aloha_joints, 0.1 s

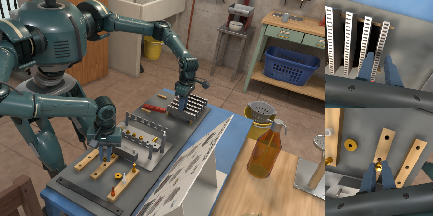R joints 89 47 -105 103 -95 75 -63, 450 -212 65, 0 0 -100, -86 -50 0, 13. L joints 84 37 -93 78 -93 83 -139, 545 220 87, 0 0 -100, 0 -100 0, 22. Torso joints 389. Base. Camera 901 -760 759, -35 75 -56, 87 48 10
[1.465, 0.647, -1.623, 1.360, -1.632, 1.440, -2.423, 0.20, 1.552, 0.820, -1.838, 1.801, -1.652, 1.304, -1.105, 0.11, 0.389, 0.000, 0.000, 0.000]

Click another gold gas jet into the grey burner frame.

[1.465, 0.647, -1.623, 1.358, -1.631, 1.440, -2.425, 0.20, 1.607, 0.776, -1.793, 1.792, -1.590, 1.377, -1.110, 0.00, 0.389, 0.000, 0.000, 0.000]
